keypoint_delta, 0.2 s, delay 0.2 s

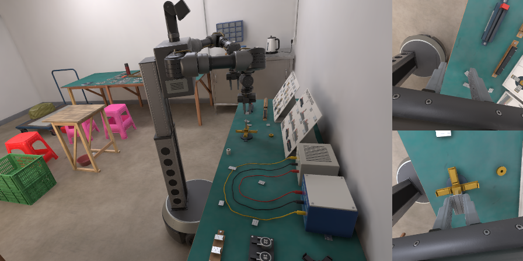R 251 605 1330, 0 100 0, 96 0 -29, 21. L 226 549 1676, 1 100 0, 98 -1 -19, 42. Base. Camera 780, -6 46 88, 99 13 0

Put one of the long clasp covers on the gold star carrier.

R500572528522501496482501508 L500500500 B500500500
